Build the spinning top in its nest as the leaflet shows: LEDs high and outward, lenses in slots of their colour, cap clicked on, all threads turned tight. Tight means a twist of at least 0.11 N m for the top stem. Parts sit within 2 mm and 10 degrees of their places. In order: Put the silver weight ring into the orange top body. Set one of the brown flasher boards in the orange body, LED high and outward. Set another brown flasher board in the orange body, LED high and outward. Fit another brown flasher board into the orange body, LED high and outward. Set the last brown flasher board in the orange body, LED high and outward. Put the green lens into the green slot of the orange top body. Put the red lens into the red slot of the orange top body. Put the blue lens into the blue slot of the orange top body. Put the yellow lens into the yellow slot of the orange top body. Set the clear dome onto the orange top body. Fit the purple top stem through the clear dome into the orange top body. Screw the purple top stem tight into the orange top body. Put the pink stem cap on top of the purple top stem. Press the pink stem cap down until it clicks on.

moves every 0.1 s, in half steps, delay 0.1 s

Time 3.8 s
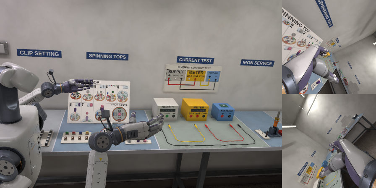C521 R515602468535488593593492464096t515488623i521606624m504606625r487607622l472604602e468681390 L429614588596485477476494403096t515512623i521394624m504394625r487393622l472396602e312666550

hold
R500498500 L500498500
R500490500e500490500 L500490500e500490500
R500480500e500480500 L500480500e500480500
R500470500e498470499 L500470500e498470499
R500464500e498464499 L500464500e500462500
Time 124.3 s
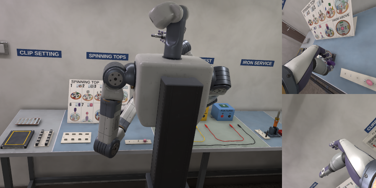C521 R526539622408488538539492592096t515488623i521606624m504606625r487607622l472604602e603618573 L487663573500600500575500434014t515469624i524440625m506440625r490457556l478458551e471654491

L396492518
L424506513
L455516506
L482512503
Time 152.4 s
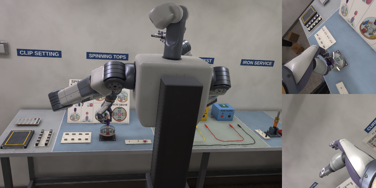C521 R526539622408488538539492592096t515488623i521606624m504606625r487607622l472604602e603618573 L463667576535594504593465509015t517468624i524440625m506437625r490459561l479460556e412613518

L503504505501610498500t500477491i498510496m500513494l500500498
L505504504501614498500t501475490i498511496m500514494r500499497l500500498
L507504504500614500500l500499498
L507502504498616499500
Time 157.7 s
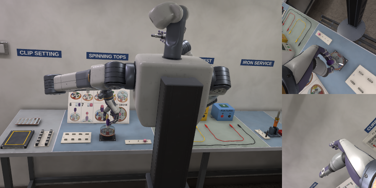C521 R526539622408488538539492592096t515488623i521606624m504606625r487607622l472604602e603618573 L463667576464593502407464506028t515475624i523432626m506432625r490460566l479461559e405596522

L500500506500386500500
L499500504500386500500
L497500503500386500500
L495498503500386500500
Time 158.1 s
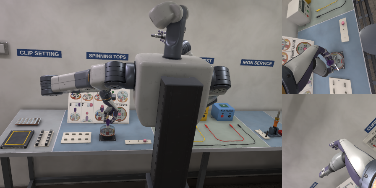C521 R526539622408488538539492592096t515488623i521606624m504606625r487607622l472604602e603618573 L463667576474593475432464437028t515475624i523432626m506432625r490460566l479461559e403596517

L495500503500384500500
L496500502500386500500
L496500502500384500500
L497500500500386500500e509518508
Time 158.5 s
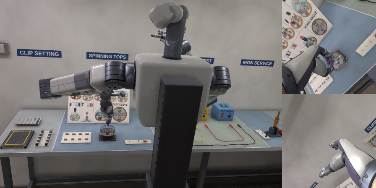C521 R526539622408488538539492592096t515488623i521606624m504606625r487607622l472604602e603618573 L463667576500593464499464407028t515475624i523432626m506432625r490460566l479461559e403598514

L496500499500384500500
L494500498500386500500
L495502496500386500500
L497502495499386502500
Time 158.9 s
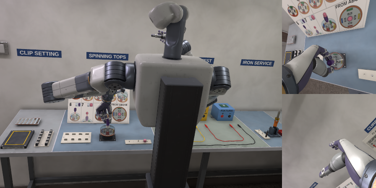C521 R526539622408488538539492592096t515488623i521606624m504606625r487607622l472604602e603618573 L463667576526593475567464435028t515475624i523432626m506432625r490460566l479461559e405603515

L498500496499384502500e527536518
L500500494500390500500
L501500496500410500500
L501502496499434502500
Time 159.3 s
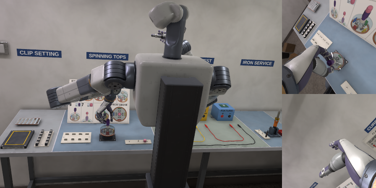C521 R526539622408488538539492592096t515488623i521606624m504606625r487607622l472604602e603618573 L463667576536593501593464502028t515475624i523432626m506432625r490460566l479461559e410610518

L500500500500466500500
L500500500500488500500
hold
hold
